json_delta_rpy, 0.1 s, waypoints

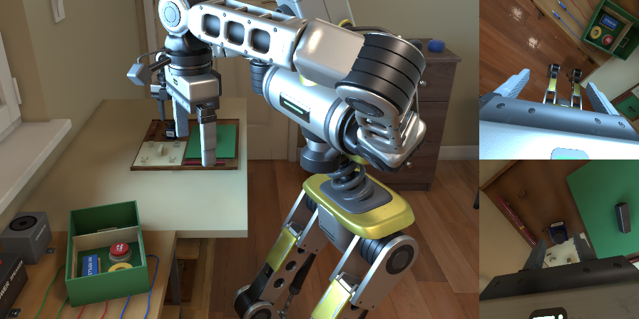R 182 -664 83, 0 0 -100, -75 66 1, 52. L 382 132 368, 0 0 -100, 0 -100 0, 110. Base. Camera 612 793 698, -38 -80 -46, -90 43 -2

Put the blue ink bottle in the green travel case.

{"right": {"position": {"x": 0.5, "y": -0.1, "z": -34.4}, "rotation": {"roll": -0.4, "pitch": 0.1, "yaw": -0.3}}, "left": {"position": {"x": 0.2, "y": -0.2, "z": 0.7}}, "base": {"forward": 0.0, "left": 0.3, "turn_left": 0.0}}
